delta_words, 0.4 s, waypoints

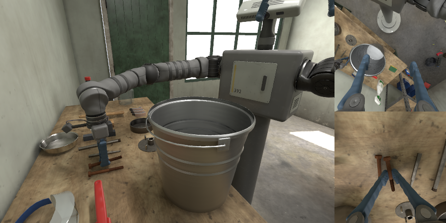R -241 398 521, 0 100 0, -50 0 86, 10. L 295 -66 449, 0 100 0, 79 1 -62, 124. Camera 426, -1 36 93, 100 1 0

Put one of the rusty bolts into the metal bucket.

R right 34 up 164 near 10 tipaway 0 close 10 L right 0
